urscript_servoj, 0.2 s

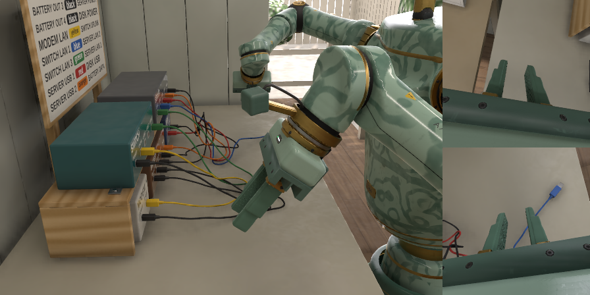R joints 126 60 -122 126 -154 135 -78, 416 -392 953, 0 -59 -81, -100 1 -2, 30. L joints 34 73 3 127 107 -112 71, 481 402 1042, 58 0 -81, 1 -100 0, 29. Torso joints 258. Base. Camera 506 859 1324, 0 -92 -39, -100 1 -2
servoj([2.1950, 1.0526, -2.1302, 2.1914, -2.6843, 2.3582, -1.3654]) # right
rq_move(186) # right
servoj([0.5917, 1.2704, 0.0464, 2.2091, 1.8588, -1.9479, 1.2335]) # left
rq_move(188) # left
set_torso([0.258])
set_base([0.000, 0.000, 0.0000])

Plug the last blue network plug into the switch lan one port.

servoj([2.2015, 1.0975, -2.1853, 2.1602, -2.6286, 2.3990, -1.1966]) # right
servoj([0.5992, 1.2760, 0.0452, 2.2098, 1.8663, -1.9491, 1.2365]) # left
set_torso([0.256])
set_base([0.000, 0.000, 0.0003])
